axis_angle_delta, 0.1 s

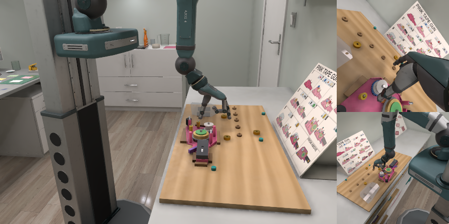R 491 136 84, 1 -4 -100, 95 32 0, 66, tips 15 -9 124, 18 103 125, 6 43 80. Base. Camera 771 -843 493, -41 84 -36, 90 43 -3

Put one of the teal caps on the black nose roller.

position: 0.0 0.0 0.0; gripper: 7.1; thumb: 0.0 -0.3 -0.1; index: -0.3 0.3 0.0; middle: 0.0 0.0 -0.5
base: 0.0 0.0 0.0
